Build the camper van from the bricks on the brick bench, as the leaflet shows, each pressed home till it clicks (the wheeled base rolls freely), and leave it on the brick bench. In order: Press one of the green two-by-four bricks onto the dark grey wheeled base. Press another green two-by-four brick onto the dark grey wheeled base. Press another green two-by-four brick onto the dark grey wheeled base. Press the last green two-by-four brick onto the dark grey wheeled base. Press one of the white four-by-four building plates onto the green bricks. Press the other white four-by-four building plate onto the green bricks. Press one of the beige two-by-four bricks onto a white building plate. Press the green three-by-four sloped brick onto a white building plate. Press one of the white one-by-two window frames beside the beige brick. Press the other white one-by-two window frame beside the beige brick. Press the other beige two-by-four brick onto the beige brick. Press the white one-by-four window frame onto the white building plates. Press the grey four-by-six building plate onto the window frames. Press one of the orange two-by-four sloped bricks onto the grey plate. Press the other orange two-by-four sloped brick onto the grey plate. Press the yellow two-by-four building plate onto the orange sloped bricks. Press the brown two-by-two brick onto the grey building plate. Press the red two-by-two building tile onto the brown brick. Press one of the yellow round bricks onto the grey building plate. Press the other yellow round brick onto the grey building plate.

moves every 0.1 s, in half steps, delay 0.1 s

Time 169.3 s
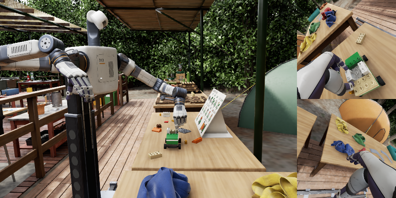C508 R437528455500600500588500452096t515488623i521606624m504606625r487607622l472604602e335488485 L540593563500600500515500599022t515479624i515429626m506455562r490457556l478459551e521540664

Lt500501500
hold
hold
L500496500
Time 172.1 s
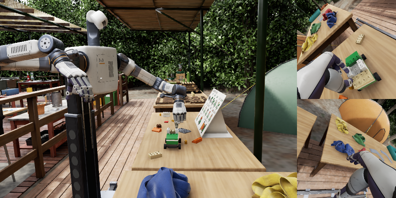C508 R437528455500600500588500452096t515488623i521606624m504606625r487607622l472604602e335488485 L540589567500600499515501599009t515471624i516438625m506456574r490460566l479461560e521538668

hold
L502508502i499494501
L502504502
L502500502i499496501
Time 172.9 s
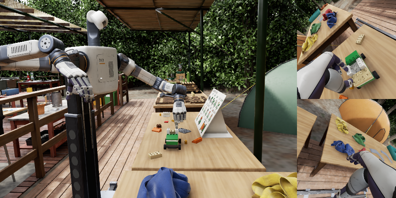C508 R437528455500600500588500452096t515488623i521606624m504606625r487607622l472604602e335488485 L540588567500600499515501599012t515471624i514431627m506456574r490460566l479461560e521538668

L500466500i501504499
L498470500i501504499
L500482500
hold
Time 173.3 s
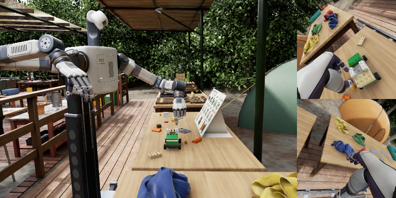C508 R437528455500600500588500452096t515488623i521606624m504606625r487607622l472604602e335488485 L540582567500600500514500599010t515471624i515435626m506456574r490460566l479461560e522536669

hold
hold
L486500482500510500500
L471502464500524500500
L449506437500540500500
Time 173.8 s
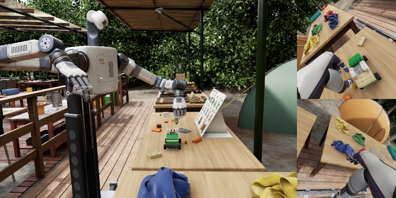C508 R437528455500600500588500452096t515488623i521606624m504606625r487607622l472604602e335488485 L540582567500600500516500599010t515471624i515436625m506456574r490460566l479461560e522536668

L435510417500554500500
L421512397500564500500
L416516393500568500500
L414524391500568500500
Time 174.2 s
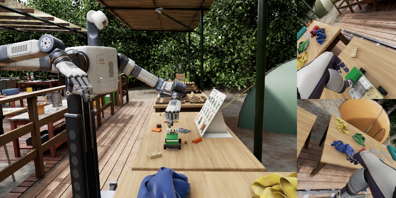C508 R437528455500600500588500452096t515488623i521606624m504606625r487607622l472604602e335488485 L528584552500600500547500588010t515471624i515436625m506456574r490460566l479461560e525539651

L414534393500566500500
L421540399500562498500e478502356
L429542411500556498500
L447534433498544500500
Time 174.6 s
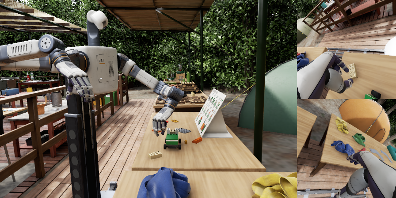C508 R437528455500600500588500452096t515488623i521606624m504606625r487607622l472604602e335488485 L512590531500600500580500560010t515471624i515436625m506456574r490460566l479461560e523542623

L461524455498530500500
L484512478498514500500
L494504492
L502500500500500500500
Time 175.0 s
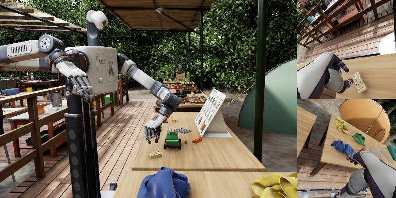C508 R437528455500600500588500452096t515488623i521606624m504606625r487607622l472604602e335489485 L504595521500600500592500540010t515471624i515436625m506456574r490460566l479461560e518541607

hold
L500500500
Lt500501501i500498501m500500501
Lt500509502i500488502m499499511
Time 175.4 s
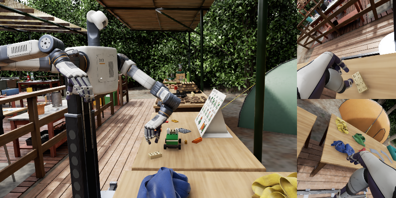C508 R437528455500600500588500452096t515488623i521606624m504606625r487607622l472604602e335489485 L504595521500600500592500540010t515471624i515436625m506456574r490460566l479461560e518541607

Lt500524502i501475502m498487534
Lt500534499i504467499m498458547
Lt500532497i508471497m500446539
Lm502451517
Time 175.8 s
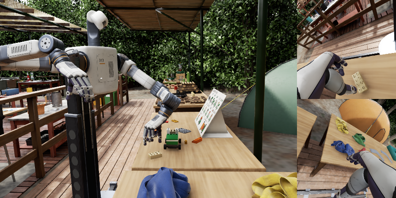C508 R437528455500600500588500452096t515488623i521606624m504606625r487607622l472604602e335489485 L504595521500600500592500540063t515498626i518406627m504433617r490460566l479461560e518541607

Lm502472502
Lm501488499
hold
hold
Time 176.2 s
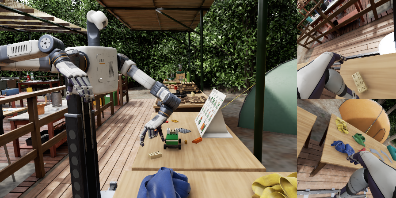C508 R437528455500600500588500452096t515488623i521606624m504606625r487607622l472604602e335489485 L504595521500600500592500540096t515512623i524395624m506394625r490460566l479461560e518541607

L504510502t500489501i500513501m500512500
L508522504500498500500m500512500
L512540506t500493501i500507500m500511500
L512552508500498500500t500495500i500502500
L508560506500498500500t500490501i500504500m500505500r500500499l500500499
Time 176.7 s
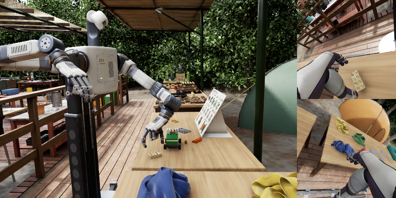C508 R437528455500600500588500452096t515488623i521606624m504606625r487607622l472604602e335489485 L506599522500600500591500541080t515502624i523407626m506405625r490460566l479461560e517542608

L504558504t500497500i500502500m500501500r500500501l501500500
L502546500t500489500i500506500m500506499r500500499l500500499
L500532500t500503500i500498500m500499500r500500501l500500501
L500516500
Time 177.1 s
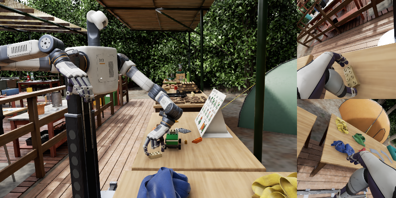C508 R437528455500600500588500452096t515488623i521606624m504606625r487607622l472604602e335489485 L507609523500600500591500541071t515495625i523410626m506409625r490460566l479461559e514546607

hold
Lt500503499
L500500500
hold
Lt500495500i500504500m500505500
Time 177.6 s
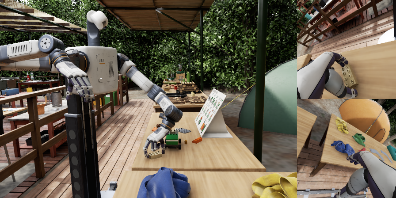C508 R437528455500600500588500452096t515488623i521606624m504606625r487607622l472604602e335489485 L507611523500600500591500541076t515499624i523408626m506408625r490460566l478461560e513546606

Lt500494500
Lt500494500m500505500
Lt500495500i500504500m500505500
Lt500495500i500504500m500505500
Lt500495500i500504500m500505500
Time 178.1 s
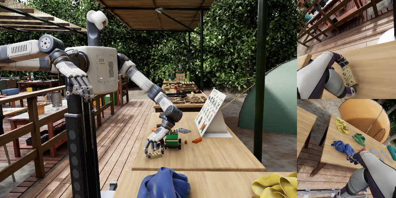C508 R437528455500600500588500452096t515488623i521606624m504606625r487607622l472604602e335489485 L507611523500600500591500541064t515492624i523412626m506414625r490460566l478461560e513546606

Lt500501500i500504500m501500500
Lt500501500i500504500m500499500
Lt500495500i500501500m500502499r500500499l500500499
Lt501486500i500503500m500507499r500500497l500500498
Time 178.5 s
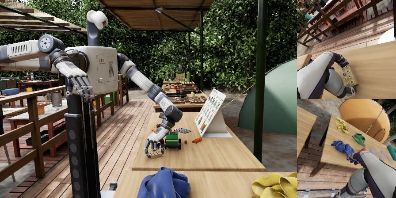C508 R437528455500600500588500452096t515488623i521606624m504606625r487607622l472604602e335489485 L507611523500600500591500541062t515493624i523416626m506415626r490460566l478461560e513546606

Lt501478498i500507499m500510498l501500497
Lt501478497i499509499m500511498r500500497
L500498500i499510499m500512498r500500497l501499497
L500494500r500500497
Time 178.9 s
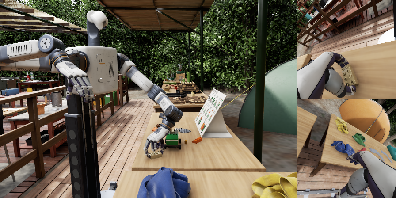C508 R437528455500600500588500452096t515488623i521606624m504606625r487607622l472604602e335489485 L507611523500600500591500541058t515489624i524416625m506416625r490460563l479461557e513546606

L500488500r500500497l501500498
L500480500r500500497l500500498
L500470500
L500458500r500499497l500500498e518482506
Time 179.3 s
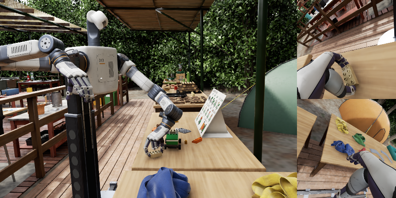C508 R437528455500600500588500452096t515488623i521606624m504606625r487607622l472604602e335489485 L507610523500600500591500541058t515489624i523416625m507416625r490460560l479460555e514546607

L500452500
L502452500l500499498
L500460500
L500466498r499499499
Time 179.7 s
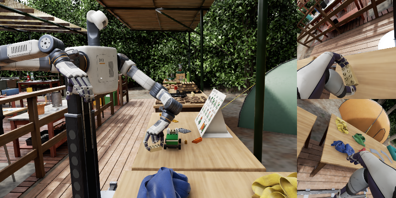C508 R437528455500600500588500452096t515488623i521606624m504606625r487607622l472604602e335488485 L507601523500600500591500541058t515489624i523416625m507416625r490459557l479460552e517543608

L500480500
hold
Lr500498499l500499499
L500500500
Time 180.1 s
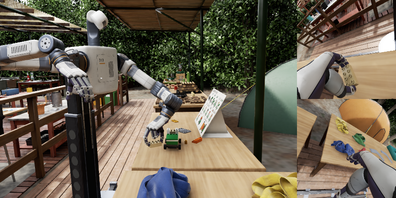C508 R437528455500600500588500452096t515488623i521606624m504606625r487607622l472604602e335488485 L507596522500600500591500541058t515489624i523416625m507416625r490458556l478459551e519541609

hold
L500498502
L506490514500506500500
L516480532500512500500
L529462558500522500500
L539452579500530500500
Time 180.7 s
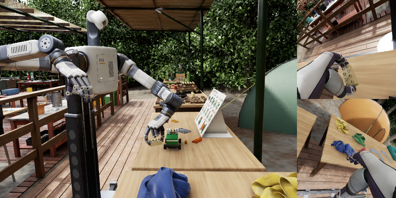C508 R437528455500600500588500452096t515488623i521606624m504606625r487607622l472604602e335488485 L508595525500600500592500538058t515489624i523416625m507416625r490457556l478458551e520541610

L547448597500536500500
L554454609502540502500e537468565
L556464615502544502500
L558474615502544500500
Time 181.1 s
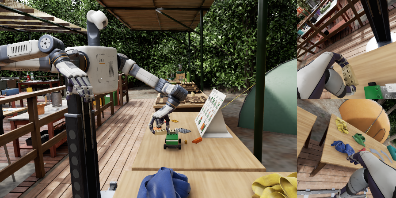C508 R437528455500600500588500452096t515488623i521606624m504606625r487607622l472604602e335488485 L516586542500600499599500517058t515489624i523416625m507416625r490457556l478458551e526537622

L551486605502540500500
L543494587502534500500
L529504560502524502500
L516510534500514500500
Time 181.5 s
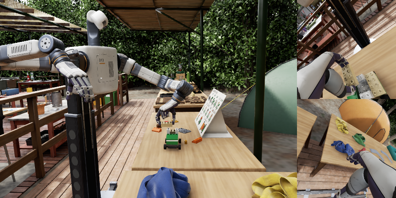C508 R437528455500600500588500452096t515488623i521606624m504606625r487607622l472604602e335488485 L526582563500600500600500491058t515489624i523416625m507416625r490457556l478458551e530532634

L506510516
hold
L500500500502500500500
hold
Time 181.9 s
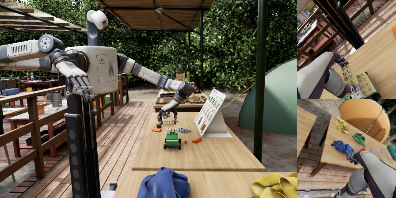C508 R437528455500600500588500452096t515488623i521606624m504606625r487607622l472604602e335488485 L528583567500600499599500484058t515489624i523416625m507416625r490457556l478458551e530532636

hold
L516506510
L530510522
L538514527
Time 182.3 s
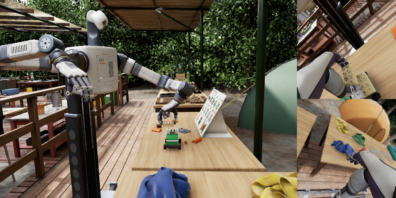C508 R437528455500600500588500452096t515488623i521606624m504606625r487607622l472604602e335488485 L529584567500600500599500484058t515489624i523416625m507416625r490457556l478458551e530532636

L532516522
L520524512
L508530502
L500528496
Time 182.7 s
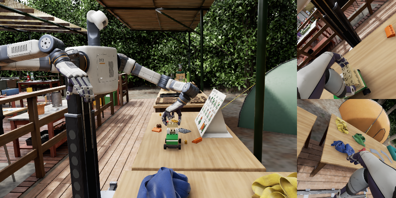C508 R437528455500600500588500452096t515488623i521606624m504606625r487607622l472604602e335488485 L535587572500600500599500484058t515489624i523416625m507416625r490457556l478458551e530532638

L500520494
L498514494
L498510496
L498506498
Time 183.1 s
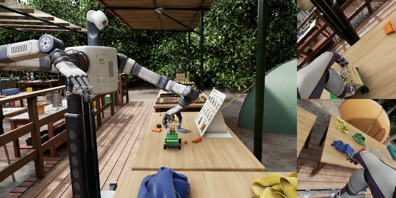C508 R437528455500600500588500452096t515488623i521606624m504606625r487607622l472604602e335488485 L535591571500600500599500484058t515489624i523416625m507416625r490457556l478458551e530534636

hold
hold
hold
L500504500t503467494i499516499m499517497r500500501l500500501
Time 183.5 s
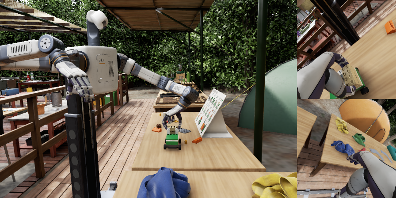C508 R437528455500600500588500452096t515488623i521606624m504606625r487607622l472604602e335488485 L535592571500600500599500484058t515490624i523416625m507416625r490457556l478458551e530534636

L500506500t504455487i499522497m499523494
L500512500t504454487i499523497m499524494
L500516500t504453485i498524496m499525493r500500499l501500500e500500500
L500522502e500502498
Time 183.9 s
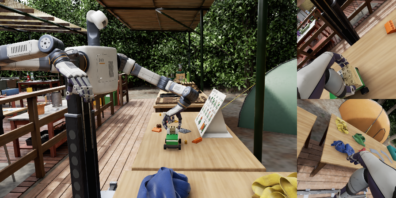C508 R437528455500600500588500452096t515488623i521606624m504606625r487607622l472604602e335488485 L535592570500600500599500484057t515489624i524417625m506417625r490457557l478458552e529534636

L500526502
L500532502
L500530502
L502532504
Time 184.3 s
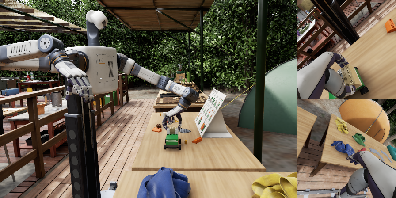C508 R437528455500600500588500452096t515488623i521606624m504606625r487607622l472604602e335488485 L535593570500600500599500484057t515489624i523417625m506417625r490457556l478458551e530534636

hold
hold
hold
L502514506t503463492i499518498m500518497
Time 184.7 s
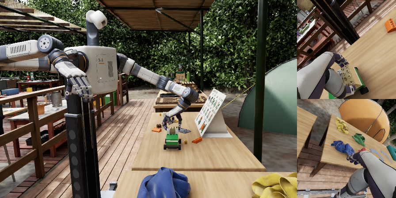C508 R436528455500600500588500452096t515488623i521606624m504606625r487607622l472604602e335488485 L535593570500600499599500484057t515489624i523417625m506417624r490457556l478458551e530534635

L502500506t501487499i500506500m500506499
L502498504t500501500i500499500m500499500
Lt500503500i500497500m500497500
L500498500t500505500i500496500m500496500
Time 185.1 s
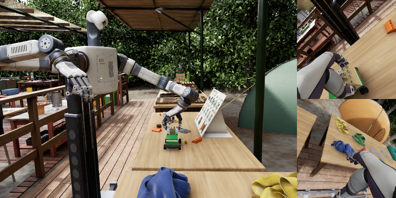C508 R437528455500600500588500452096t515488623i521606624m504606625r487607622l472604602e335489485 L535592571500600500599500484059t515490624i523416625m506416625r490457556l478458551e530534636

Lt500517499i500484500m500484500r500502504l501502502
Lt500523498i500481499m500478500r500501503l501503503
Lt500517498i500487499m500483500r500502507l501502506
Lt500507499i500493499m500493500r500500504l500501505
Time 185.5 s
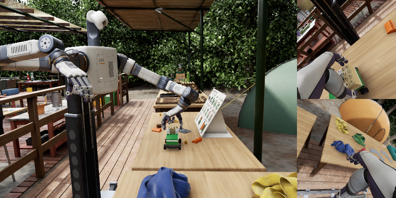C508 R437528455500600500588500452096t515488623i521606624m504606625r487607622l472604602e335489485 L535592571500600500599500484090t515506624i523401625m506401625r490458559l479460553e530534636

Lr500500504 B500502500
Lr500500502l500500503 B497507500
Lr500500502 B493516500
B489527500
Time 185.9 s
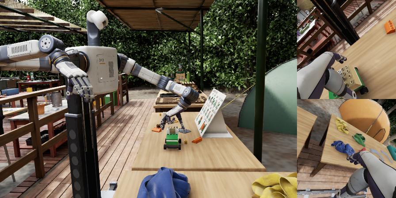C508 R437528456500600500588500452096t515488623i521606624m504606625r487607622l472604602e336488486 L535592571500600501599500484096t515513623i524394624m506394625r490459564l479461558e530534637

Lr500501501 B485536500
Lr500501501 B481544501
B478550501
Lr500500501 B476556501
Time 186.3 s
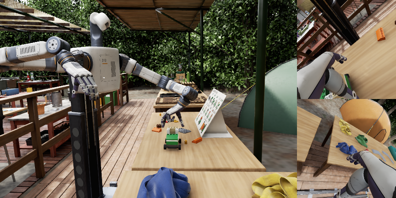C508 R439528471500600500588500452096t515488623i521606624m504606625r487607622l472604602e337488500 L536592586500600500599500484096t515513623i524394624m506394625r490460565l479461559e531534652

B475561500
B473565500
B471567500
B471568501
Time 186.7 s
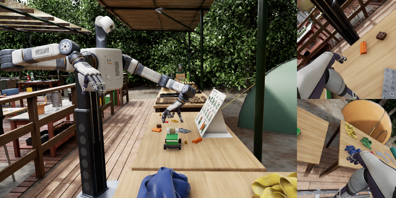C508 R442528497500600500588500452096t515488623i521606624m504606625r487607622l472604602e340488527 L539592613500600500599500485096t515513623i524394624m506394625r490460566l479461560e534534678

B473566501
B473564501
B475559500
B477556500
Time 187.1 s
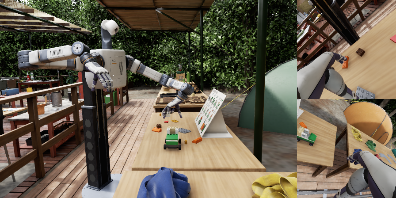C508 R445527527500600500588500452096t515488623i521606624m504606625r487607622l472604602e343488556 L542592643500600500599500485096t515513623i524394624m506394625r490460566l479461560e537534708

B479549500
B482542501
B486534501
B490525500
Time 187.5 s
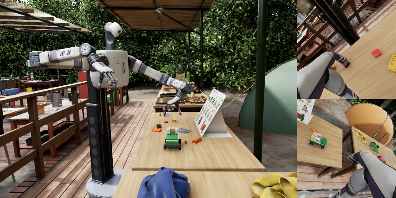C508 R447527550500600500588500453096t515488623i521606624m504606625r487607622l472604602e345488578 L544592666500600500599500485096t515513623i524394624m506394625r490460566l479461560e539534731

B494515500
hold
hold
hold
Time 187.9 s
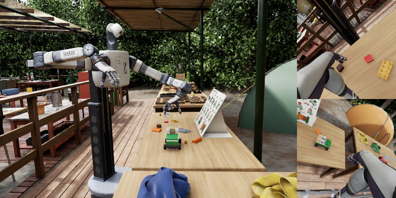C508 R448527558500600500588500453096t515488623i521606624m504606625r487607622l472604602e346488586 L545592674500600500599500485096t515513623i524394624m506394625r490460566l479461560e540534739

hold
hold
hold
Lm500502500
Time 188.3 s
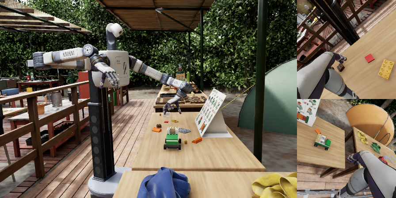C508 R448528557500600500588500453096t515488623i521606624m504606625r487607622l472604602e346488586 L545592673500600500599500485096t515513623i524394624m506394625r490460566l479461560e540534738

Li497500500m499520499
Li494500500m499544486
Li493501500m500555462
Li494501500m501542456
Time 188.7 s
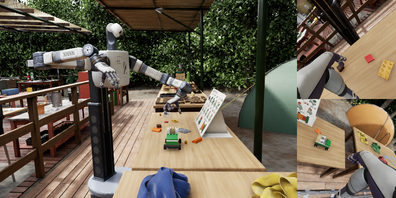C508 R448528557500600500588500453096t515488623i521606624m504606625r487607622l472604602e346488586 L545592673500600500599500485093t515513623i521394624m505415623r490460566l479461560e540534738

Lm501519467
Li499500500
Lm500501494
Lt500498500i500501500m500500496
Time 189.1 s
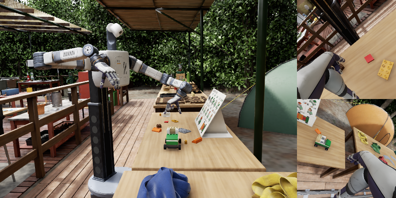C508 R448528557500600500588500453096t515488623i521606624m504606625r487607622l472604602e346488586 L545592673500600500599500485072t515513623i515394624m506456579r490460566l479461560e540534738

L500500506500492500500t500494502i500505502
L498500516500480500500t500477505i500522505m500501497r500500498l500500498
L498500532500462500500t500498501i500502501m500500499r499500500l501500500
L497500546500444500500l500500501
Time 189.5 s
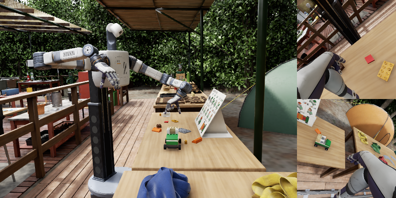C508 R448528557500600500588500453096t515488623i521606624m504606625r487607622l472604602e346488586 L545592674500600500600500490062t515506625i515401626m506457575r490460566l479461559e539534741

L497500558500430500500r500500501l500500501
L495500564500420500500
L495498566500418500500
L495498566498416500500e460478631
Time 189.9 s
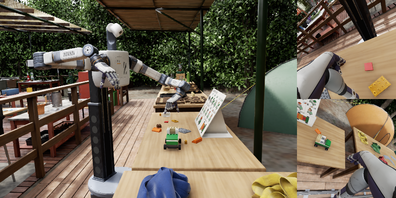C508 R448528557500600500588500453096t515488623i521606624m504606625r487607622l472604602e346488586 L544592684500600501595500532065t515508624i515399625m506457574r490460566l479461560e536535761

L495500564498418500500
L495500566500418500500
L495500566500418502500
L495500566500416500500
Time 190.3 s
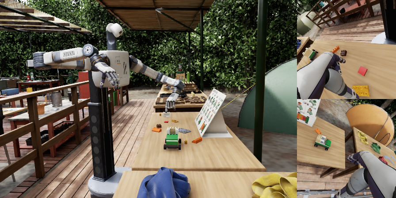C508 R448528557500600500588500453096t515488623i521606624m504606625r487607622l472604602e346489586 L543592697500600500563500577066t515508624i515398625m506457574r490460566l479461560e527530785

L495500566500416500500
L495500566500416500500
L497498562500420500500
L497500558500426500500
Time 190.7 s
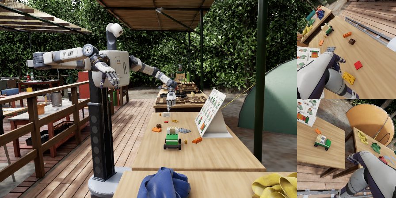C508 R448528557500600500588500453096t515488623i521606624m504606625r487607622l472604602e346489586 L542592710500600501513499599066t515508624i515398625m506457574r490460566l479461560e516518803

L497500552498430500500
L495500550498434500500
L495498546500440500500
L497498546500442500500
